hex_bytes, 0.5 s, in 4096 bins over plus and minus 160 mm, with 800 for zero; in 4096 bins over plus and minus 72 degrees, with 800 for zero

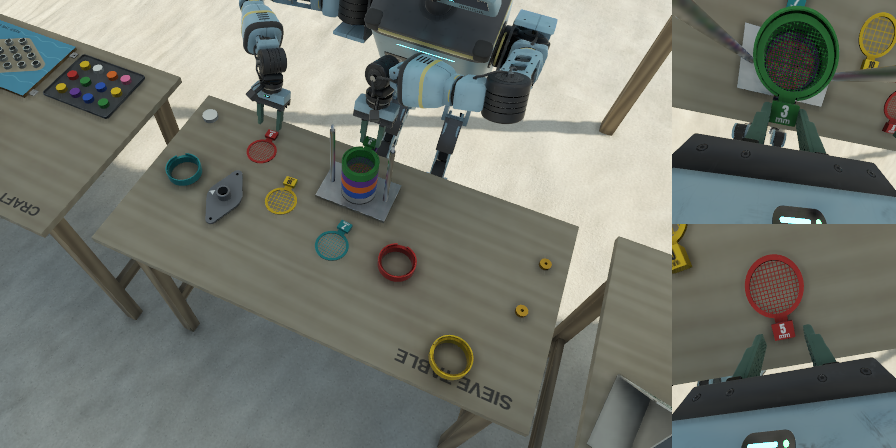R -200 1183 1096, -12 97 -23, -91 -1 40, 53. L 103 1079 936, -9 97 -22, -91 0 41, 35. Base. Camera 1241, 0 85 52, 100 -1 0

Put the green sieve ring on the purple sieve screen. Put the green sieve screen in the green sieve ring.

80080080080080080084E7F37FE82E7FF81C806C60800800800
